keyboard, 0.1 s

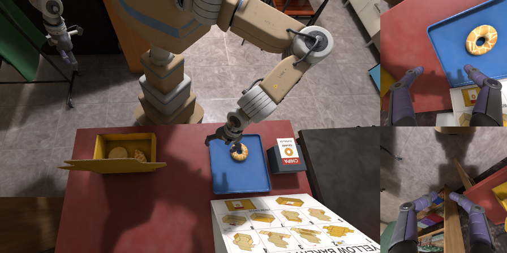R -466 611 513, -18 97 -19, 73 0 -68, 23, tips 0 -20 146, 0 19 146. L 155 695 192, -8 99 -13, 97 5 -24, 83, tips 0 51 146, 0 -50 147. Base. Camera 800, 4 93 37, 100 -5 0

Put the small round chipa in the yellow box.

L> d27 r1 w1 e1 l1 z6
